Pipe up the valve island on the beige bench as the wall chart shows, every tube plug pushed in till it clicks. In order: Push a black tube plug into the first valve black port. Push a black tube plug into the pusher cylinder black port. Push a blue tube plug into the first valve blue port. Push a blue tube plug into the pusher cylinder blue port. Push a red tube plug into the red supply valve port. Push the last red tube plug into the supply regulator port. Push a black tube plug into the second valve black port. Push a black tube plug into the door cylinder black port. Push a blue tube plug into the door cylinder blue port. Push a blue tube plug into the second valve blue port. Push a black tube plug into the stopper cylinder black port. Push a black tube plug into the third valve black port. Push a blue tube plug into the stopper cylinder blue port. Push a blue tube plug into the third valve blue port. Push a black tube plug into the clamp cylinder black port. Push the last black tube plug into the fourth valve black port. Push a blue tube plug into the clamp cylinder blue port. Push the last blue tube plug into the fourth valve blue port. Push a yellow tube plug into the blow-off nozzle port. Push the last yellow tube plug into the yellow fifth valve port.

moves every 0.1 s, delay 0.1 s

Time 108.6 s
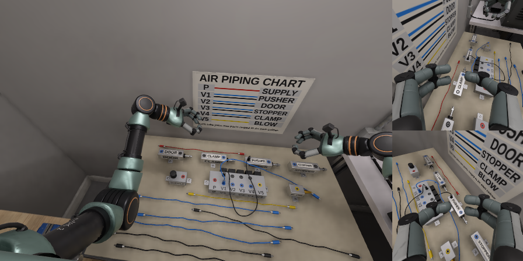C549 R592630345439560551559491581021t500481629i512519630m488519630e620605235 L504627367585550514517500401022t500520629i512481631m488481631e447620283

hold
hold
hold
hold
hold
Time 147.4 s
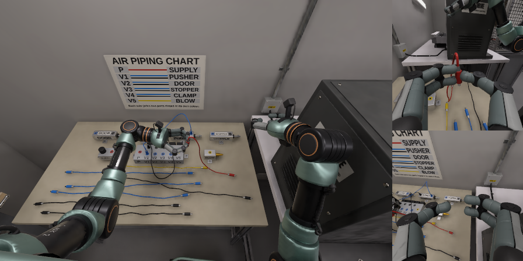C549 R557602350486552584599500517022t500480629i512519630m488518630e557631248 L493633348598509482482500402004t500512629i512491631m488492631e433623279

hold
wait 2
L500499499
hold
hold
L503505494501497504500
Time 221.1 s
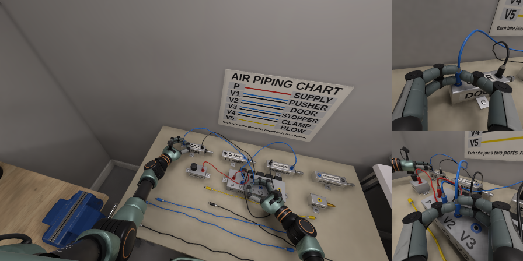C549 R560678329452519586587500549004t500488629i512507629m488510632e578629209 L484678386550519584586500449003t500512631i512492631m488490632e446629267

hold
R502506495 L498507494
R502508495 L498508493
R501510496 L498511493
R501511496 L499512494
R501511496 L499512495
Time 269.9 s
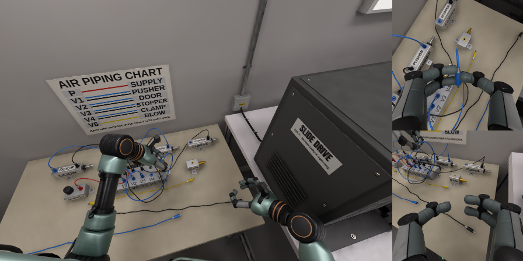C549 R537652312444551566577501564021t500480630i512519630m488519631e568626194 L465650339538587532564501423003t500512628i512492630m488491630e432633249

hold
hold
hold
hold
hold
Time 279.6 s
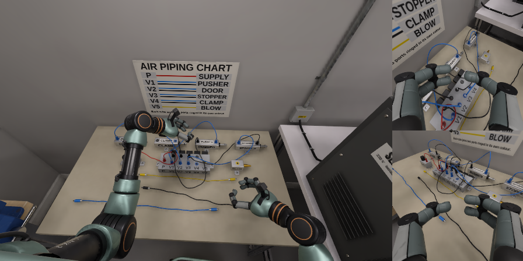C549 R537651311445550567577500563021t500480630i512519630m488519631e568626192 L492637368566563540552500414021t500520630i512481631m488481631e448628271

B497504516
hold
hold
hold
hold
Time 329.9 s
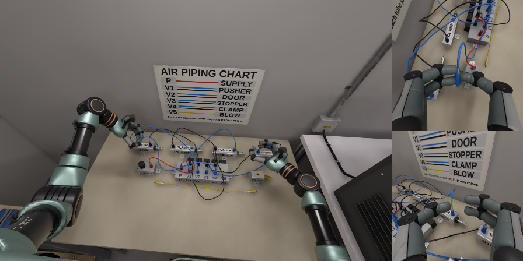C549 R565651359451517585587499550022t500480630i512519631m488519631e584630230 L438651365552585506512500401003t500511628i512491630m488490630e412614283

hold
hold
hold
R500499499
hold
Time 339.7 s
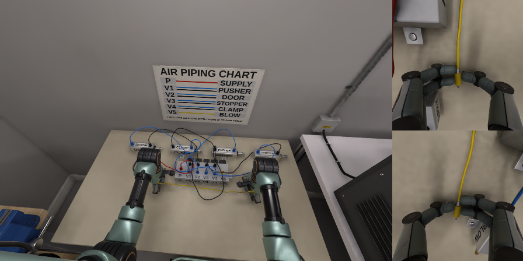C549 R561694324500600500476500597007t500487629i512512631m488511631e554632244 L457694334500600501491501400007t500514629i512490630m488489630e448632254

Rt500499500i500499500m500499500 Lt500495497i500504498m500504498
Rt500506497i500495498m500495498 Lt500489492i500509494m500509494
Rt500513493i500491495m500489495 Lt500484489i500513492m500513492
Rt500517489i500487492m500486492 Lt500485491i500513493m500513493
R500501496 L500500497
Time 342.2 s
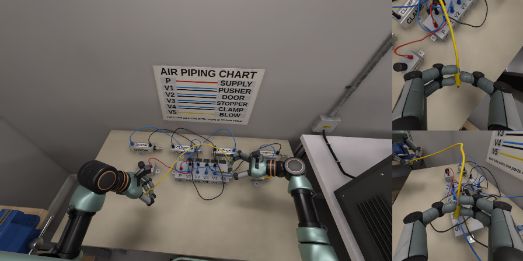C549 R530656340409529531532501595003t500490629i512509630m488510630e573631244 L460651312536590523554500416003t500511628i512491630m488490630e418630228

R493539513503501508500 L511494519504491495500
R497534506502501503500 L509499517503492496500
R499521501 L506502510502495498500
R500508499 L502501504
Rt500515490i500487492m500486492 L500500500501499500500
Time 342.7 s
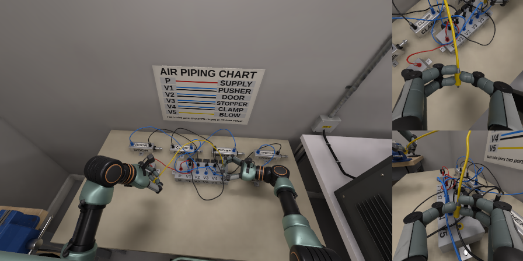C549 R528671344408521532533500594003t500490629i512509630m488510630e570629252 L464651319538587532563500423003t500511628i512491630m488490630e425632230

Rt500512493i500490494m500489494
Rt500511493
hold
hold
hold
R502503504
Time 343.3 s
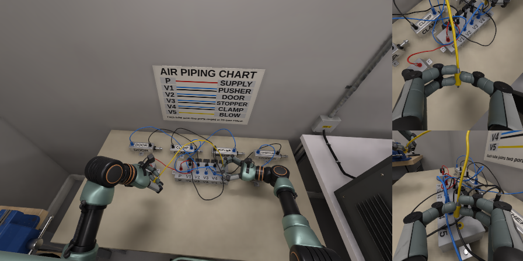C549 R528671344408521533533500594003t500489629i512509630m488510631e570629252 L464651319538587532564501423003t500511628i512491630m488490630e426632229

R504507508
R503509506 L500499499
R501509500
R499505493
R499501487
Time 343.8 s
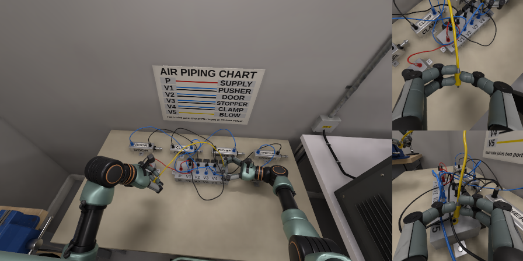C549 R529675346408521532533500594003t500489629i512509630m488510631e570628256 L464651319538587532564501423003t500511628i512491630m488490630e426632229

R499500484
R499499485
hold
R500498498500500501500
R500495502
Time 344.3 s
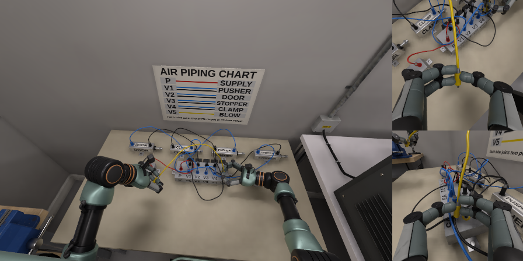C549 R529675341408521533533500594003t500489629i512509630m488510631e570630250 L464651319538587532564501423003t500511628i512491630m488490630e426632229

R500492504
R501488510
R501486514
R501490510
hold
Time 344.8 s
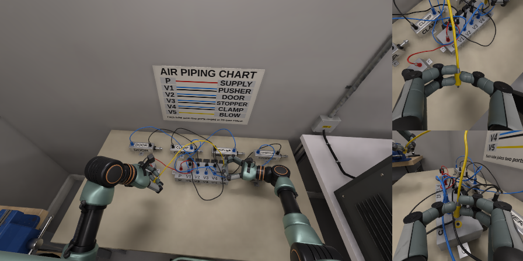C549 R529670346408521533533500594003t500489629i512509631m488510631e571629254 L464651319538587532564501423003t500511628i512491630m488490630e426632229

hold
hold
hold
hold
R500506499
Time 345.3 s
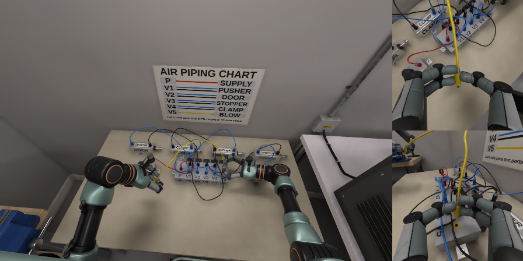C549 R529670346408521533533500594003t500489629i512509631m488510631e571629254 L464651319538587532564501423003t500511628i512491630m488490630e426632229

R500512499
R499511499
R499507500
R500505499
R500504498
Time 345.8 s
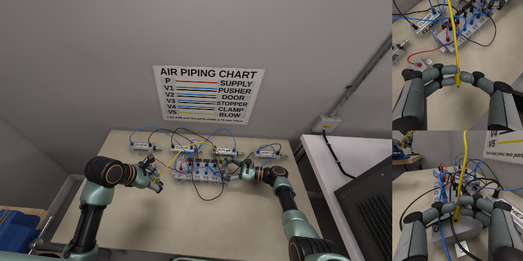C549 R529675346408521533533500594003t500489629i512509631m488510631e571628256 L464651319538587532564501423003t500511628i512491630m488490630e426632229

R502503497
R503503495
R504504493t500512492i500489494m500488493
R505504493t500514491i500488493m500486492
R504504494t500516489i500487492m500485491
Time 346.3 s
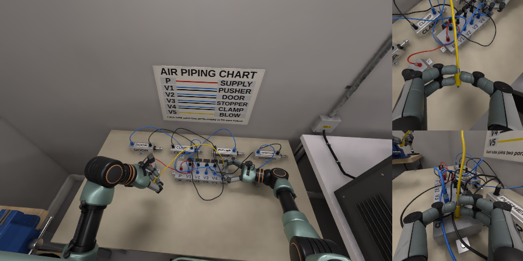C549 R530677345408520533533500594003t500489629i512509630m488510631e571628256 L464651319538587532564501423003t500511628i512491630m488490630e426632229

Rt500517488i500486492m500484490
hold
hold
hold
hold
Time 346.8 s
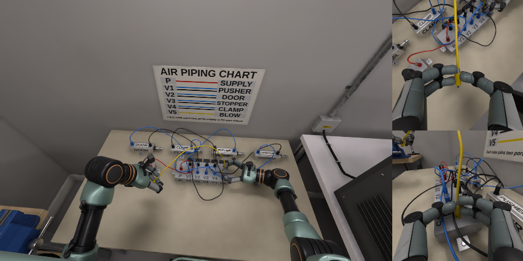C549 R530677344408520533533499594003t500489629i512509630m488510631e572628256 L464651319538587532564501423003t500511628i512491630m488490630e426632229

hold
hold
R501505495
R500507494
R500509495
R501510495
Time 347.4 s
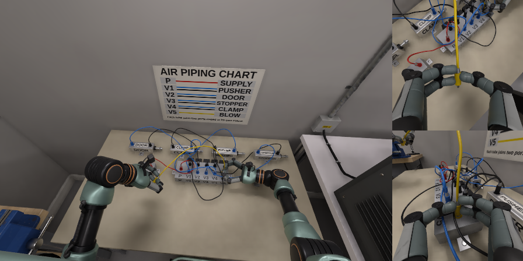C549 R530677344408520533533499594003t500489629i512508630m488511632e571628256 L464651319538587532564501423003t500511628i512491630m488490630e426632230

R500510495
R499509496
hold
hold
hold
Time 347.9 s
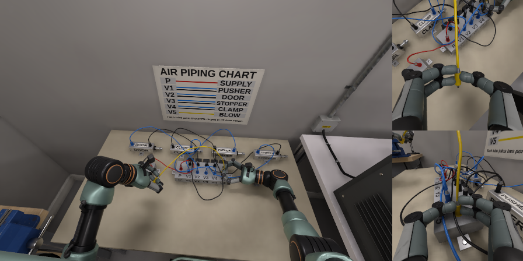C549 R530678345408520533533499594003t500490629i512508630m488511632e571628258 L464651320538587532564501423003t500511628i512491630m488490630e426632230

R499503498499500499500t500514490i500488494m500485491
R502499498500500500500t500506495i500497497m500494495
R510494495t500495500i500507500m500504498
R518486492t500491502i500510501m500508499
R520469490500501500500t500490501i500511501m500508499
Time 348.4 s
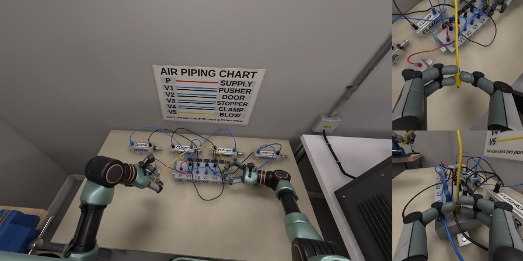C549 R534676342408520533533499594010t500486629i512513629m488513630e574628253 L464651319538587532564500423003t500511628i512492630m488490630e426632229

R515455488500502500500t500494500i500506501
R500450487500503500500m500502500
R485450487500505500500
R469464483500509501500
R457480478500512501500
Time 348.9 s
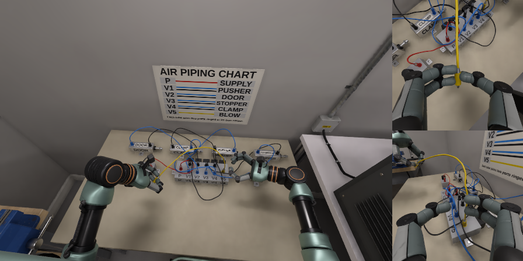C549 R531653336411521541542499591022t500480629i512519630m488519630e574632233 L464651319538587532564501423003t500511628i512492630m488490630e426632229

R456498477500513501500
R464514480500511501500
R473521485500508501500
R483519491500505500500
R492512495
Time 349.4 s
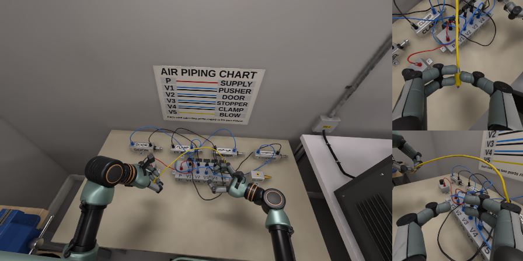C549 R514658328420521557558500582022t500480629i512519630m488519630e553633217 L464651320538587532564501423003t500511628i512492630m488490630e426632230

R498504498
R500500499500500500500
hold
hold
hold
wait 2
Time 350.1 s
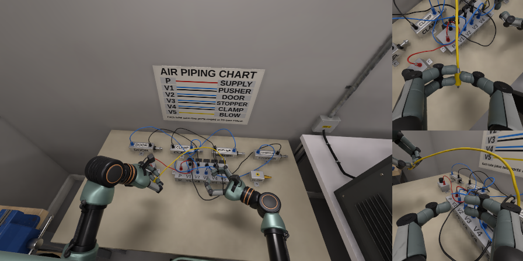C549 R513660327421521557558500581022t500480629i512519630m488519630e551633216 L464651320538587532564501423003t500511628i512492630m488490630e426632230

B499494497
B496482491
B493468485
B490456479
B488447475
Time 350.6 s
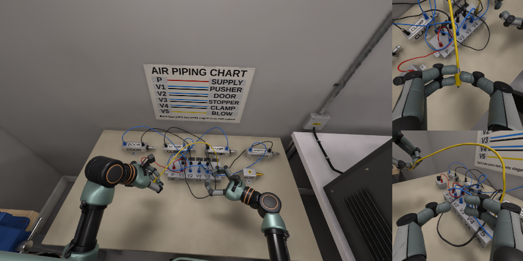C549 R514660327421522557558500581022t500480629i512519630m488519630e554633215 L465651319539587532564500423003t500511628i512492630m488490630e429632229

B487444473
B486444473
B488449475
B490456478
B493468484
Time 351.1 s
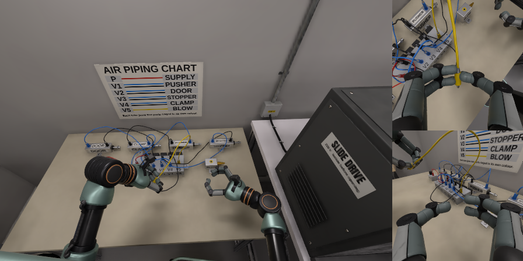C549 R512660327420521557558500581022t500480629i512519630m488519630e550633217 L463650320538587532564501423003t500511628i512492630m488490630e425632230

B495481491
hold
hold
hold
hold
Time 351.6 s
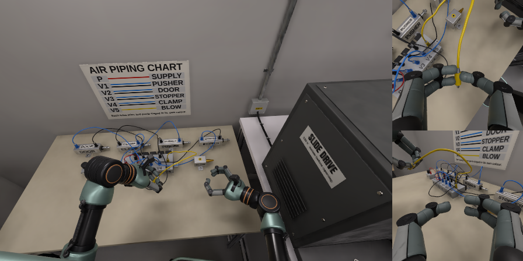C549 R513660327421521557558500581022t500480629i512519630m488519630e553633216 L464651319538587532564500423003t500511628i512492630m488490630e427632230

hold
hold
hold
hold
hold
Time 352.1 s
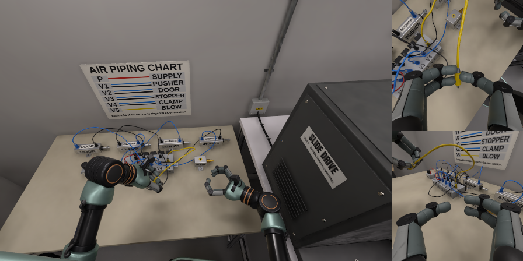C549 R513660327420521557558500581022t500480629i512519630m488519630e551633216 L464651320538587532564501423003t500511628i512492630m488490630e426632230

hold
hold
hold
hold
hold
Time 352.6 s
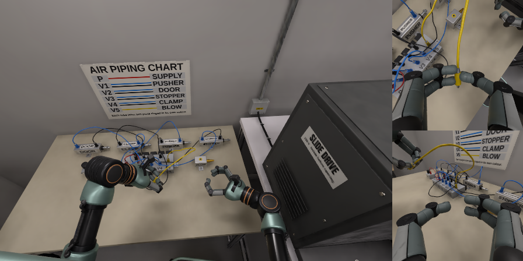C549 R513660327421521557558500581022t500480629i512519630m488519630e551633216 L464651320538587532564501423003t500511628i512492630m488490630e426632230

R500495497 L509498507503501496500
R500491496 L519498518507503491500
R501488494 L530498528510504487500
R501485491 L537498535512505483500
R501485489 L540499539514506481500
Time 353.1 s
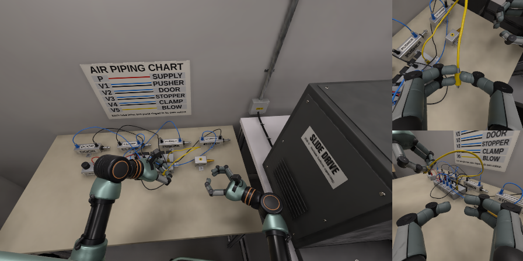C549 R513654324421521557558500581022t500480629i512519630m488519630e551632213 L478650334558570541558500419003t500511628i512492630m488490630e433633234

R501485488 L542500541514506480500
R501488486 L542502541513506480500
R501492483 L540505539513506480500
R501496483 L537512536512505481500
R501498483 L533517532510505483500
